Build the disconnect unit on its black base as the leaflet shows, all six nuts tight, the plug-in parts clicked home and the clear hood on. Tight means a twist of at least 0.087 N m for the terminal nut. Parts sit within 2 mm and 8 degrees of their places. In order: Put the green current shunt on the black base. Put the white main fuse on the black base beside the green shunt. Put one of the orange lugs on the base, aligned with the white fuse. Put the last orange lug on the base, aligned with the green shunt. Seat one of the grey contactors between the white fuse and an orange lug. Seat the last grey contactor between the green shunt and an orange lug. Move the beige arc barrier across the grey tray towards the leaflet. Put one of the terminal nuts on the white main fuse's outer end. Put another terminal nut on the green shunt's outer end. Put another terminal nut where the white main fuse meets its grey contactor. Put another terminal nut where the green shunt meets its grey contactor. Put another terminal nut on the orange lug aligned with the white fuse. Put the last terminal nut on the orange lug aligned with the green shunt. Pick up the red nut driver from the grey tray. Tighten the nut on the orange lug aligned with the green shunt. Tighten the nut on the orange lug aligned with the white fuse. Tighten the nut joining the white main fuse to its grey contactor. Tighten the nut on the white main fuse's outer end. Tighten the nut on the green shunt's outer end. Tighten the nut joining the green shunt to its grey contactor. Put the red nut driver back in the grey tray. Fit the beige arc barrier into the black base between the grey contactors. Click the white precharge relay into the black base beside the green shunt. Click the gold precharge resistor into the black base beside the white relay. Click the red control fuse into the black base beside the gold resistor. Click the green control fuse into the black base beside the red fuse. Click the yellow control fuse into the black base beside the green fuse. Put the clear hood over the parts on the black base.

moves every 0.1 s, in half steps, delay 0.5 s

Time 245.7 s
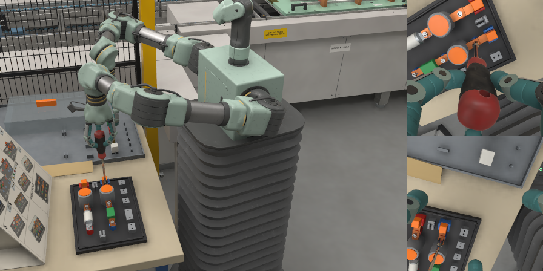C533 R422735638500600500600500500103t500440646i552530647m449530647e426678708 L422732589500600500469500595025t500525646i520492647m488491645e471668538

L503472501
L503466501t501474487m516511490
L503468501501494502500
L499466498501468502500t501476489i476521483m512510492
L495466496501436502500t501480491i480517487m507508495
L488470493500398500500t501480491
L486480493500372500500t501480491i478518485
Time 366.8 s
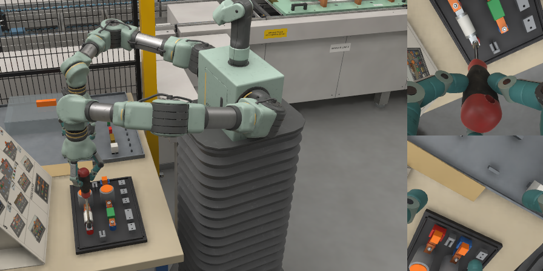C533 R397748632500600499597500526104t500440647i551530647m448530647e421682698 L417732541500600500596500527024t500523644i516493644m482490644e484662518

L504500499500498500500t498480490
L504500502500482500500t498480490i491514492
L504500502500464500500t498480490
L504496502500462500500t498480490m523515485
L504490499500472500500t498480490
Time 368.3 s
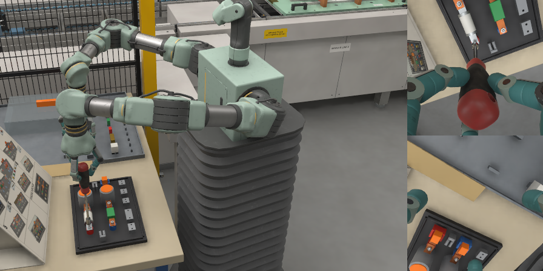C533 R397748632500600499597500526104t500440647i551530647m448530647e421682699 L417727541500600500592500540025t500522644i521497644m489486643e484660518

L522496504501348502500
L519498504500346500500t499478489m514522486
L521498505500346500500
L519498504500346500500t499479489i483506492
L521498505500348500500
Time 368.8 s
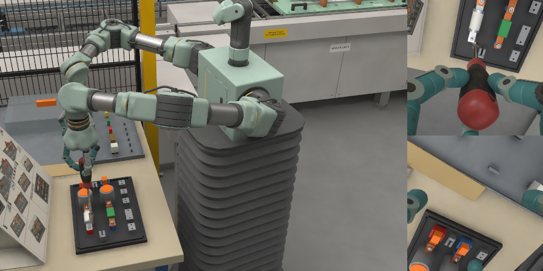C533 R397748632500600499597500526104t500440647i551530647m448530647e421682699 L420723542500600500532500595024t500522644i520496644m488487643e487657517

L522498504500348500500
L522498504500346500500
L521498503501346502500
L519498504501346502500t499478489i483505492m514523486
L519500504500346500500
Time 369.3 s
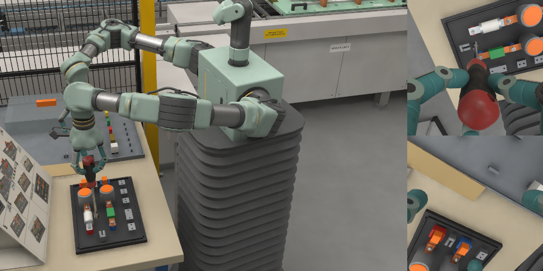C533 R397748632500600499597500526104t500440647i551530647m448530647e421682699 L423723543500600500434500575024t500522644i520496644m488487643e488657515

L521500505502346499500e501514490
L521500505500346500500t499479489e499518488
L522500504500346500500e501518487
L522500504500348500500e502514489
L521502503500348500500
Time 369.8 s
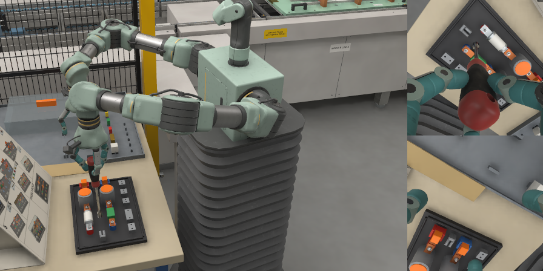C533 R397748632500600499597500526104t500440647i551530647m448530647e421682699 L426723544500600500402499482024t500522644i518495644m486488644e490657513

L521502505500348500500t499479489i486507492m518521485
L519504504500346500500
L519504504500346500500
L519504504500346500500
L519508504500350500500
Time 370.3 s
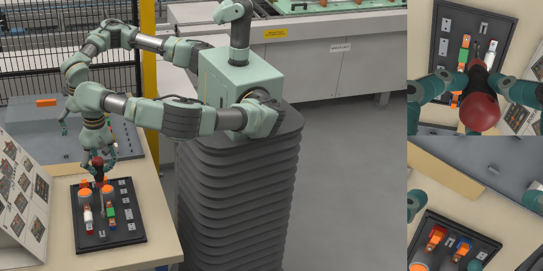C533 R397748632500600499597500526104t500440647i551530647m448530647e421682699 L430724545500600500465500406024t500522644i517494644m485489644e491660510

L519520504500372500500
L514528503500400500500
L510526501500438500500
hold
Lt499479489i487508492
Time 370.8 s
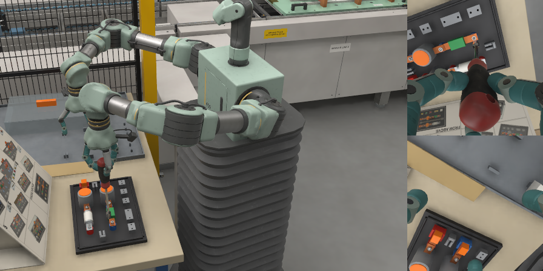C533 R397748632500600499597500526104t500440647i551530647m448530647e421682699 L433725546501600500563499422024t500523644i517494644m485489644e492663508

hold
hold
Lt499479490i487507493
L503498501t499479490
L499498503t499479489
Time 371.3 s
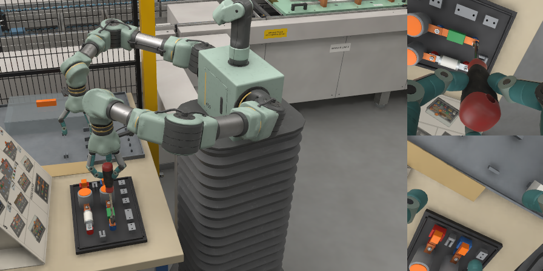C533 R397748632500600499597500526104t500440647i551530647m448530647e421682699 L435730546501600500591499458024t500523644i517494644m485489644e492667506

L499502503t499478488
L499506503
L501508502501524502500t499478489
L503504501501568502500t499479489
L504504499500612500500t499480490i487508493
L503504498500640500500t499480490
L503504498500652500500t499480490
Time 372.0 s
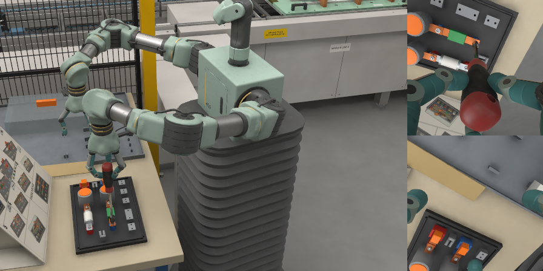C533 R397748632500600499597500526104t500440647i551530647m448530647e421682699 L434730547501600500591499458024t500523644i518495644m485489644e492667506

L503504498500656500500t499480490
L505504497500658500500t499480490
L505504497500658500500t499480490
L506504498500656500500t499480489i488507493
L506504498500656500500t499479489
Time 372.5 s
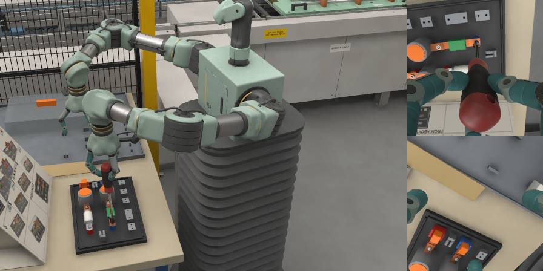C533 R397748632500600499597500526104t500440647i551530647m448530647e421682698 L434731547500600500546500411024t500523644i518495644m485489644e492665507

L506504498500656500500t499479489
L505502497500656500500t499479489
L505502497500656500500t499479490
L505502497500656500500t499479490
L506502498500658500500t499479489
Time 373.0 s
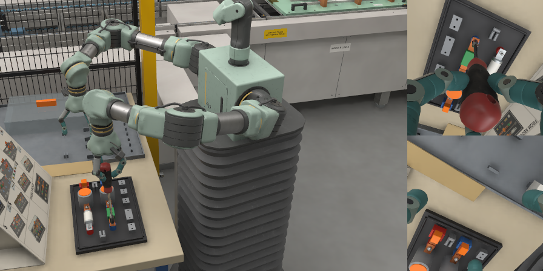C533 R397748632500600499597500526104t500440647i551530647m448530647e421682698 L434731547500600500446500416024t500523644i518495644m485489644e492663507

L506502498500658500500t499479489i488507494
L504502499500658500500t499479489
L503502498500656500500t499479489
L503502498500656500500t499479489
L504502499500656500500t499479489m518520485
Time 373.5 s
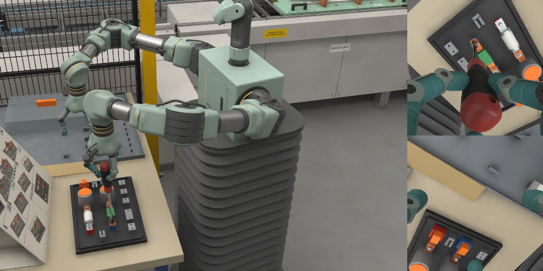C533 R397748632500600499597500526104t500440647i551530647m448530647e421682698 L434731546500600500400500505024t500523644i518495644m485489644e493661508

L504502499500656500500t499479489
L504502499500656500500t499479489
L503502498500656500500t499479489
L503502498500656500500t499479489
L503502498500656500500t499479489
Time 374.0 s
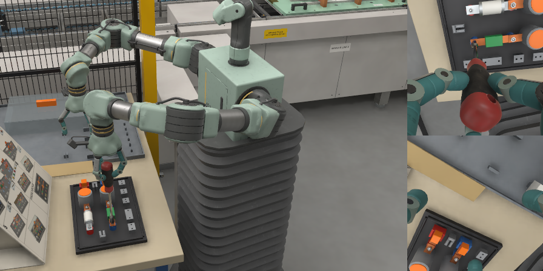C533 R397748632500600499597500526104t500440647i551530647m448530647e421682698 L434731546500600500455500589024t500523644i518495644m485489644e493660508

L504502499500658500500t499479489
L504498499500624500500t499479489
L504494499500568500500t499479489
L503492498500490500500t499479489
L502492499500420500500t499478489i488507494
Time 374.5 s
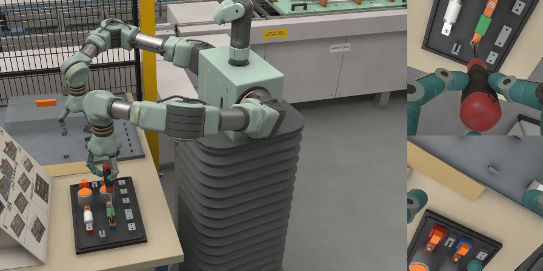C533 R397748632500600499597500526104t500440647i551530647m448530647e421682698 L434731546500600500555500584024t500523644i518495644m485489643e493659509

L503492501500372500500t499478489
L504494499500348500500t499478489e496498505
L504496499500338500500t499478489
L504496499500336500500t499478489
L503496501500336500500t499478489
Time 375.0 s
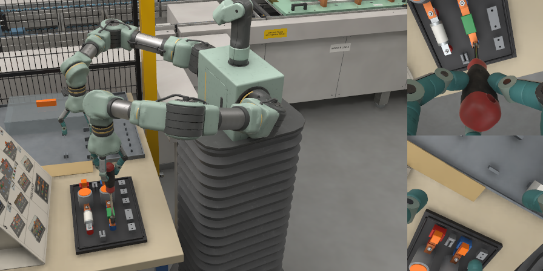C533 R397748632500600499597500526104t500440647i551530647m448530647e421682698 L434730546500600500581500558024t500523644i518495644m485489644e494658509

L503496501500336500500t499478489
L504498499500336500500t499478489
L504498499500334500500t499478489
L504498499500334500500t499478489
L504498499500334500500t499478489
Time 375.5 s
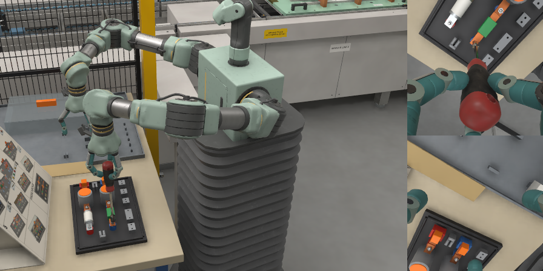C533 R397748632500600499597500526104t500440647i551530647m448530647e421682699 L434730546500600500489500599024t500523644i518495644m485489644e494658509

L502496499500336500500t499478489
L502496499500336500500t499478489
L503496501500336500500t499478489
L504498499500334500500t499478489
L504498499500334500500t499478489
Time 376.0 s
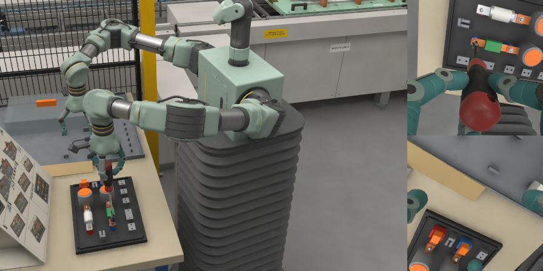C533 R397748632500600499597500526104t500440647i551530647m448530647e421682699 L435730546500600500406500534024t500523644i518495644m485489643e494659508

L504498499500334500500t499478489
L503496501500336500500t499478489
L503496501500336500500t499478489
L502496499500336500500t499478489
L504498499500334500500t499478489
